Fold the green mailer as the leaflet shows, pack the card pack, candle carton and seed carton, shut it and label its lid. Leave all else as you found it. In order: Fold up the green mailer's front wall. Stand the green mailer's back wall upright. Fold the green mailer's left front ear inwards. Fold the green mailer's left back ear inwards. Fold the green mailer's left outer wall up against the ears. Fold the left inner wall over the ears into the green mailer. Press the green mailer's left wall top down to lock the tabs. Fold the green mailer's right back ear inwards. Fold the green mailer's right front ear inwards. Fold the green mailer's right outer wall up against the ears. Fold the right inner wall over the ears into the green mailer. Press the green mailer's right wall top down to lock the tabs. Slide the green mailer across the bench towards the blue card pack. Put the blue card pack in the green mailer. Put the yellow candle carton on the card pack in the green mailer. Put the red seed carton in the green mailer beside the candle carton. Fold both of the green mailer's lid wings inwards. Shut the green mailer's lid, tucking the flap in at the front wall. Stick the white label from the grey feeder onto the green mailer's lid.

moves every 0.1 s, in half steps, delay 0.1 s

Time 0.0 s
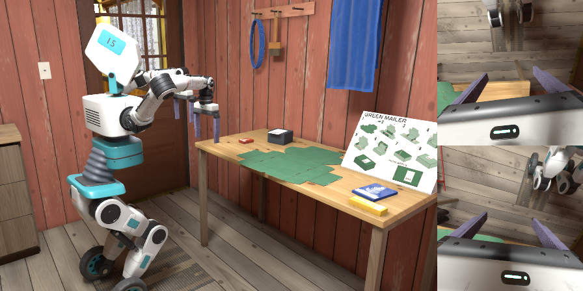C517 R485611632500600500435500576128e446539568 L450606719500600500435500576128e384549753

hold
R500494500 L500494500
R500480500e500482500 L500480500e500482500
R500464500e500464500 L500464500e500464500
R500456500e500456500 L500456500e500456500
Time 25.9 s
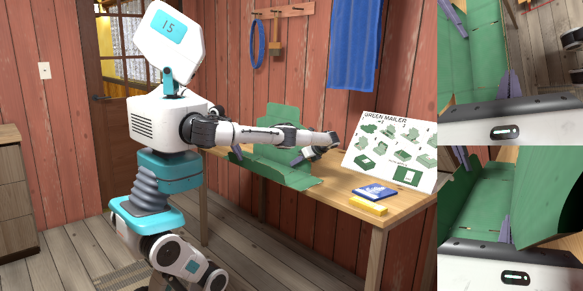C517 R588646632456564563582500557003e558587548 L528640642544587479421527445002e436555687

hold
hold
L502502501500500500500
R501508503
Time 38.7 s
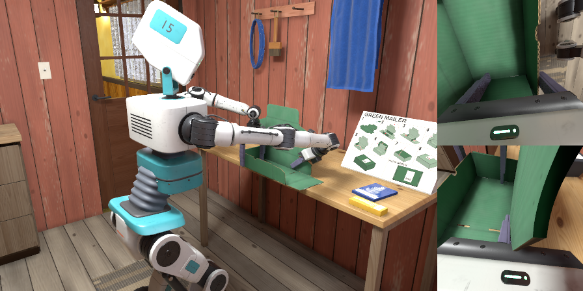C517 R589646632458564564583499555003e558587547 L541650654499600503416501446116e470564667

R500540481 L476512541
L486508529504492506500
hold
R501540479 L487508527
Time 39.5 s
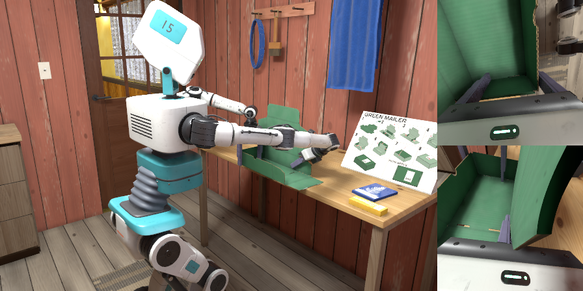C517 R589646632457563565583500556003e558587548 L539650657499600504415501447116e469564668

R496540486 L511500493503490505500
R493540489 L516494482499492502500
R492540491 L515468480496494499500e505480491
R492540493 L505442485493498496500e487460506
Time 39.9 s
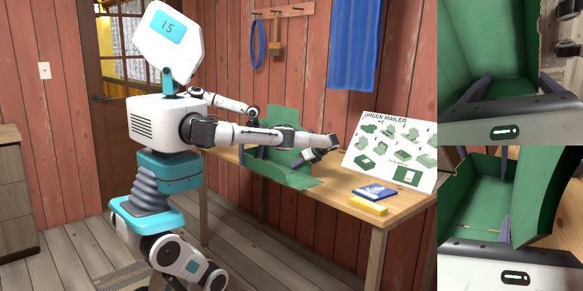C517 R589646632457563564583499556003e558587548 L541647654497600503418500443116e471563666

L500422494
L497416501496498499500
R494540494 L491432514
L482456528497500501500
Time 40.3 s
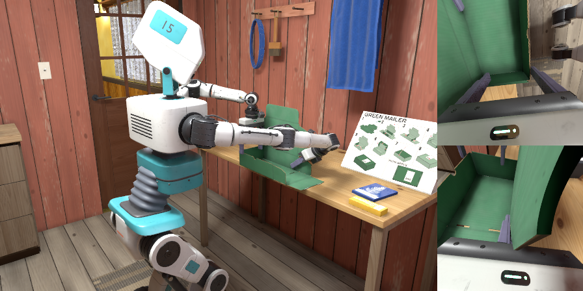C517 R589646632457564564582499557003e558587547 L539630654500600501418500442116e466553668

L484494530
L488524523
L494540513
L501540504
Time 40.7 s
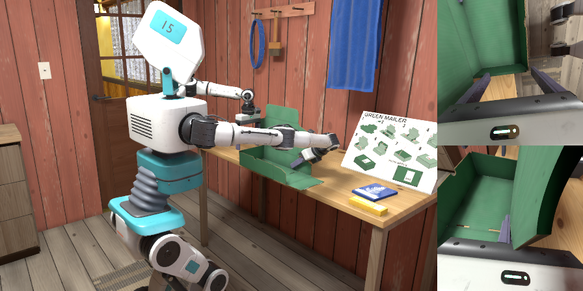C517 R589646632457564564582499557003e558587548 L536631659500600500418500443116e463554671

L504530501
R494538494 L501526503
R493532496 L502508501
R494524498 L505488497
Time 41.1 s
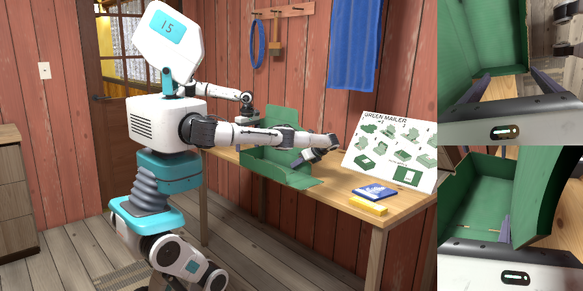C517 R589646632457564564582498557003e558587547 L536632659501600501418502443115e462554672

R496514501 L508472496
R497508501 L506466496
R497506501 L503478497
L501492498
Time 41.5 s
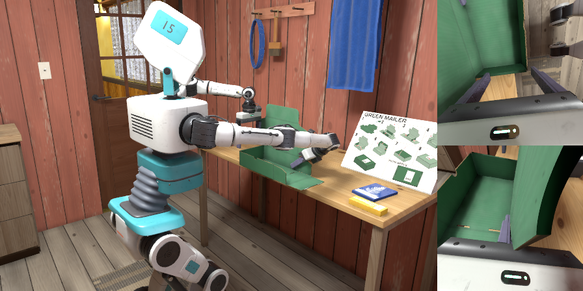C517 R589646632456564563582500557003e558587548 L537626658499600500418500443116e463552670

hold
hold
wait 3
L498502499
hold
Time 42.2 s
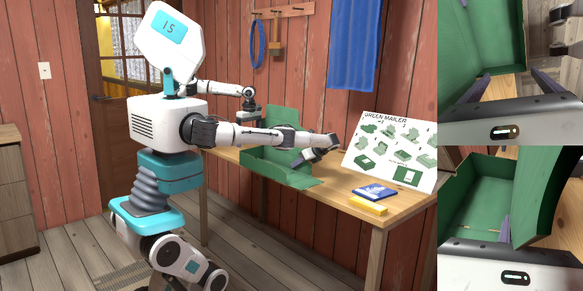C517 R589646632456564563582500557003e558587548 L537626658499600500418499443116e463552670

L499500502
hold
hold
R500500500500500500500
hold
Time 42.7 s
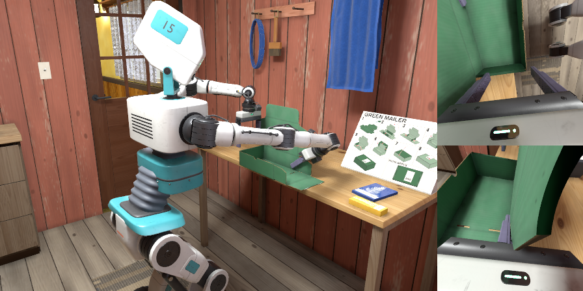C517 R589646632456564563582500557003e558587548 L536626658499600500418499443116e463552670

hold
hold
R500500500500500500540 L503502497497500497460
R500500500500500500540 L525506487480500485460
R500500500500500500540 L547510478461500472460
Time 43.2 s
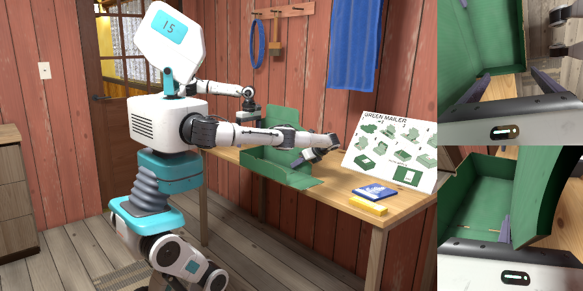C517 R589646632456564563582500557011e558587548 L539626656504600494418500443116e462554672

R499502502500500500540 L559510473450500467500
R499500502500500500528 L561510474449500464460
L553524479456498469478
R502500494 L538542485466498476500
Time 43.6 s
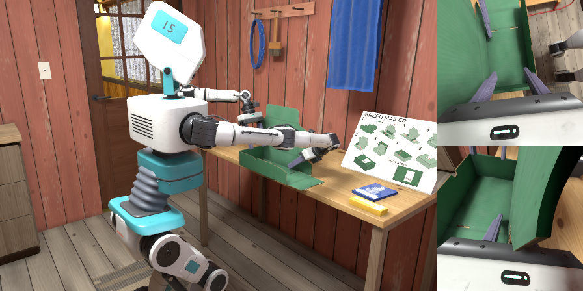C517 R589646632456564563582500557055e558587548 L551630651527588460418499443076e458568678

R516500471498500493500 L522564490482500486500
R532496447495500484500 L508578496
R540494429492502474500 L501576498
R539494426488502467500 L500566500
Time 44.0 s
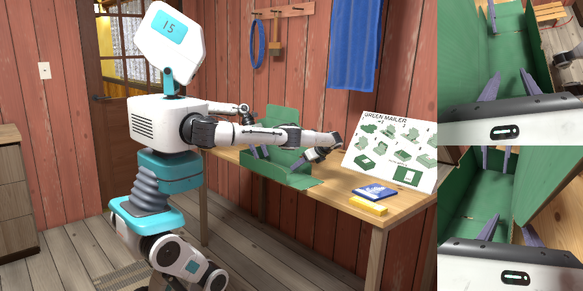C517 R595646622465571561582492556060e563581533 L554645650532582453418499443055e458579678

R529496438480504460500 L500552500
R513500454474508456500 L500542500
R485502462480506464500 L496542499
R457504465488504479500e493446443
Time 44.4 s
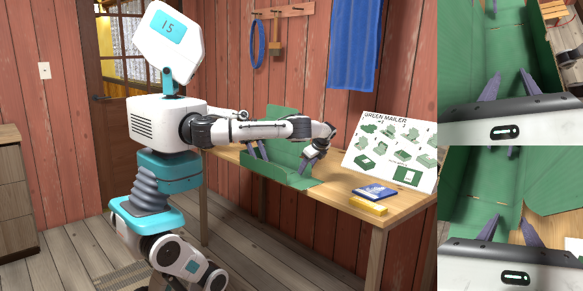C517 R597645611491586551580475555060e564568516 L554649650534581452418500443055e458582677

R435506481492502491500
R426504501
R429504525
R440504543
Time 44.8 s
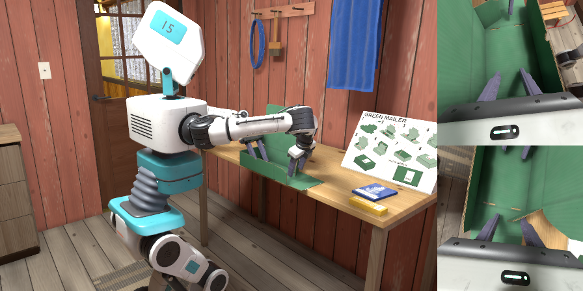C517 R583645610497587548579473554060e563561511 L554649650534581452418500443055e458583677

R459504560
R480502567
R501504561
R517502550
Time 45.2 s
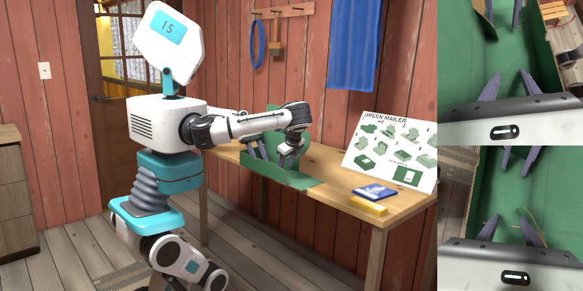C517 R577645623496588548579474555060e564560522 L554649650534581452418500443055e458583677

R515480520499498504500
R504450487498498508500
R499430458494500511500e494462460
R493426439491500514500
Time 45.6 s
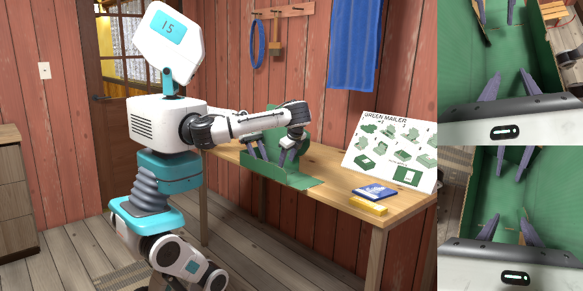C517 R578635621491589546580479556060e563557521 L554649650534581452418500443055e458583677

R488450414489500515500
R485486390486500517500
R485516386487500519500
R485534396487500519500
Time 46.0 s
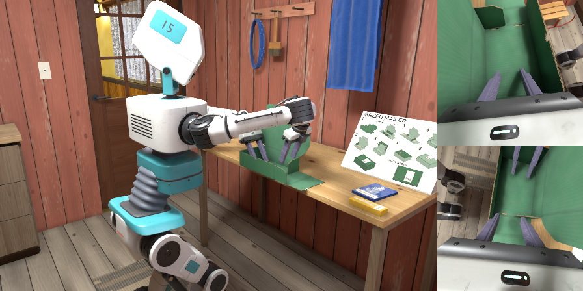C517 R575629599481590539582493557060e561556505 L554649650534581452418500443055e458583677

R489560437
R496582486494498506500
R515570524497498503500e513516544
R537540548e514512561
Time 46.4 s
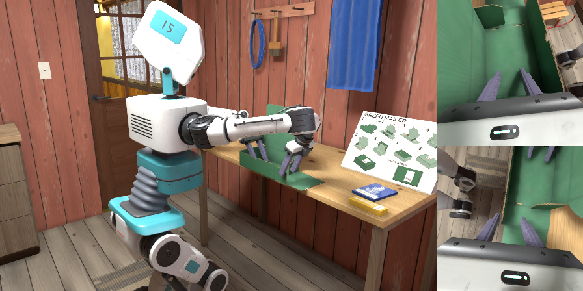C517 R574643594476591535582500558060e562561504 L554649650534581452418500443055e458583677

R539516561e512510571 L496542499
R525508571
R503504575
R483504572
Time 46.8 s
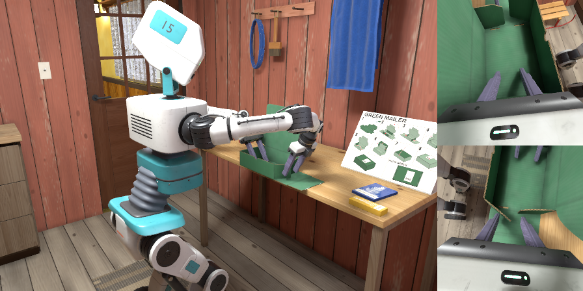C517 R578644608475591534581500558060e564563520 L554649650534581452418500443055e458583677

R466502560
R452504545
R448502523
R453500503
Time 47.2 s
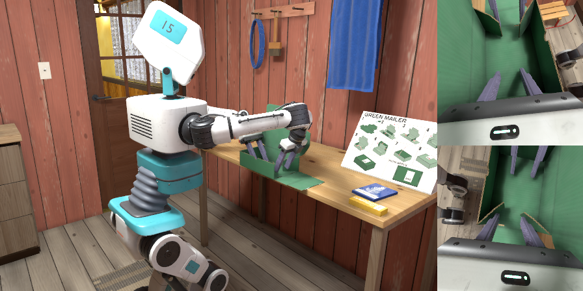C517 R569644617476591534582500558060e564561526 L554649650534581452418500443055e458583677

R483474494503502503500
R516440490508500507500
R534424492510500508500e497480472
R536428493508500507500
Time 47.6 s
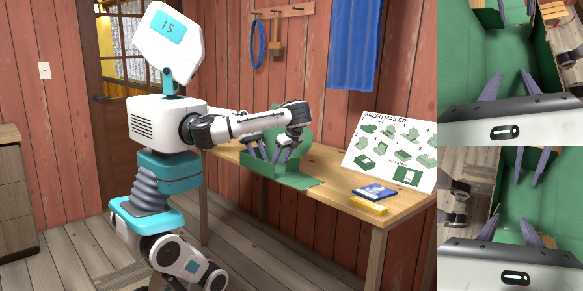C517 R569633615474588539582499557060e563558520 L554649650534581452418500443055e458583677

R522456497504500506500
R511486499
R504502501
hold
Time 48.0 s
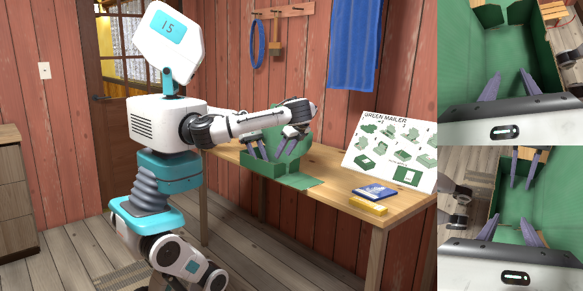C517 R571627614472587541582500557060e563557518 L554649650534581452418500443055e458583677

hold
hold
hold
R505506504
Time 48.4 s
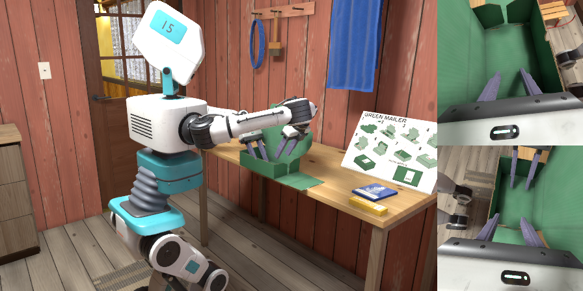C517 R571627614472587541582500557060e563557518 L554649650534581452418500443055e458583677

R507508504
hold
hold
R495508471504506501540
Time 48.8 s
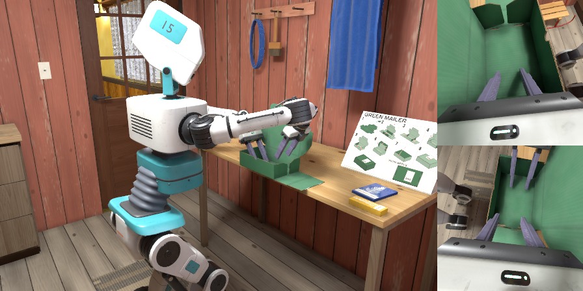C517 R572627615472587541582500557060e563557519 L554649650534581452418500443055e458583677

R485510436508514502540
R476512406511520506540
R472512394512524508540
R469512389514524509537
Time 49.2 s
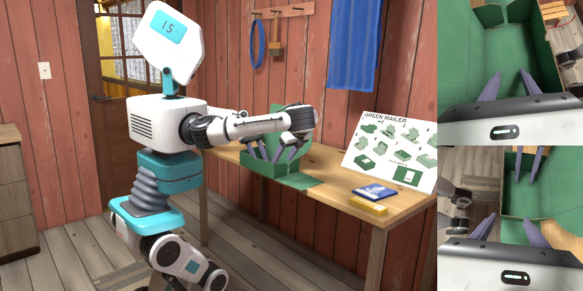C517 R567629596476582552589498545100e558560492 L554649650534581452418500443055e458583677

R466514390514524509500
R467522395514526509500
R470532410514528509500
R475554460513526506500
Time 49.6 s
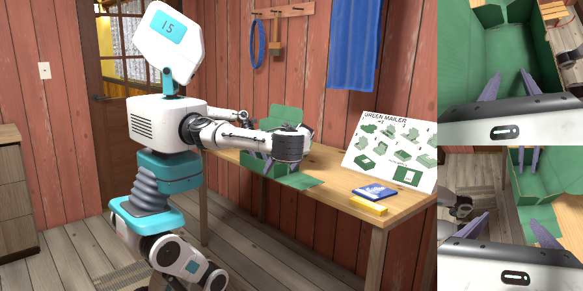C517 R559633573484574565597498525116e539573462 L554649650534581452418500443055e458583677

R482576509511526506500
R488584532511526504500
R491580535511524504500
R493566540508520502500
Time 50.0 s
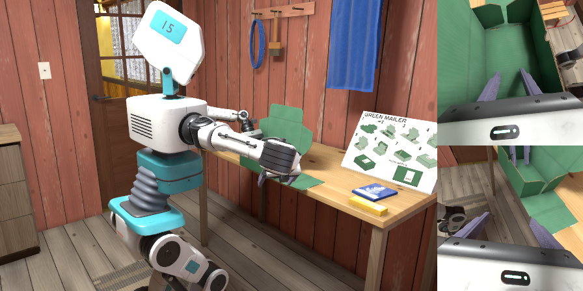C517 R555649577496567574600500506116e538575462 L554649650534581452418500443055e458583677

R498552544504516501500e543506541 Le504512495
R501538549502512501500e539514542
R502532547500510500500
R503528549498510499500
